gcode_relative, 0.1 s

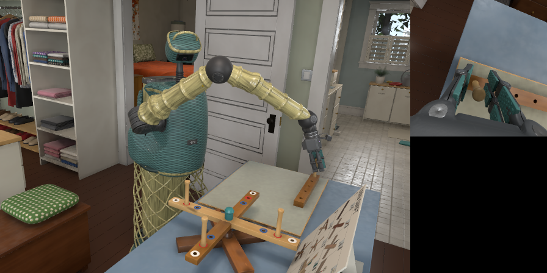R 682 399 88, 32 17 -93, 48 -88 0, 34. Base. Camera 1556 -833 669, -79 53 -31, 54 84 5

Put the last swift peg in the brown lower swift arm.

G91 G1 X0.0 Y0.0 Z0.0 A0.0 B0.2 C0.0 S0.0
